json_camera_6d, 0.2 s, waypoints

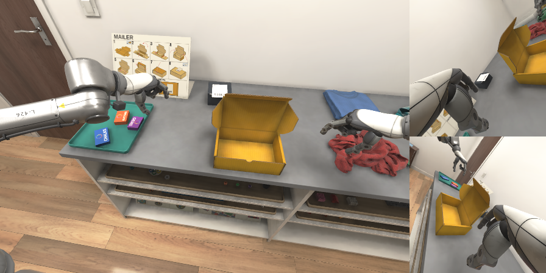R 394 13 553, -16 48 86, -67 -70 26, 46, tips 12 8 134, 16 93 136, 7 47 80, -11 43 72. L -163 -113 637, 14 44 89, -66 71 -25, 46, tips 12 -8 134, 16 -93 135, 6 -47 80, -11 -44 71. Base. Head 9 46. Camera 590, 0 -69 -72
{"right": {"position": [0.394, 0.013, 0.553], "rotation": [-0.728, 0.533, -0.431, -0.667, -0.697, 0.264], "gripper": 0.046, "thumb": [0.012, 0.008, 0.134], "index": [0.016, 0.093, 0.136], "middle": [0.007, 0.047, 0.080], "ring": [-0.011, 0.043, 0.072]}, "left": {"position": [-0.163, -0.113, 0.637], "rotation": [0.739, 0.548, -0.392, -0.659, 0.709, -0.251], "gripper": 0.046, "thumb": [0.012, -0.008, 0.134], "index": [0.016, -0.093, 0.135], "middle": [0.006, -0.047, 0.080], "ring": [-0.011, -0.044, 0.071]}, "base": [0.000, 0.000, 0.000], "head": [0.149, 0.800]}

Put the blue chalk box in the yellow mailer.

{"right": {"position": [0.394, 0.014, 0.552], "rotation": [-0.728, 0.533, -0.432, -0.666, -0.698, 0.262], "gripper": 0.046, "thumb": [0.011, 0.008, 0.134], "index": [0.016, 0.094, 0.136], "middle": [0.006, 0.047, 0.081], "ring": [-0.011, 0.043, 0.072]}, "left": {"position": [-0.163, -0.112, 0.636], "rotation": [0.739, 0.549, -0.391, -0.659, 0.709, -0.250], "gripper": 0.045, "thumb": [0.012, -0.009, 0.134], "index": [0.016, -0.093, 0.135], "middle": [0.007, -0.047, 0.081], "ring": [-0.011, -0.044, 0.071]}, "base": [0.019, 0.017, 0.000], "head": [0.149, 0.800]}
